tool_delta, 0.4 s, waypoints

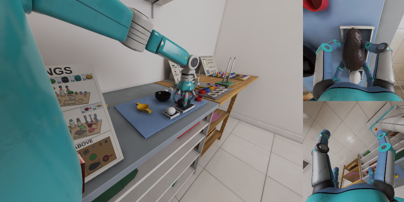R 506 -58 -174, -1 100 0, -64 0 77, 126, tips 0 -73 123, 72 0 123, 0 72 123, -72 0 123. L 179 249 519, 0 100 0, 100 0 -10, 61, tips 0 37 123, 37 0 123, 0 -38 123, -37 0 123. Base. Head 50 25. Camera 291, 0 42 91, 100 0 0

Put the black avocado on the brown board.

R500500499t500500500m500500500r500500500 L496460442500500497485t500493499i491500498m500510498r509500498 B500500500
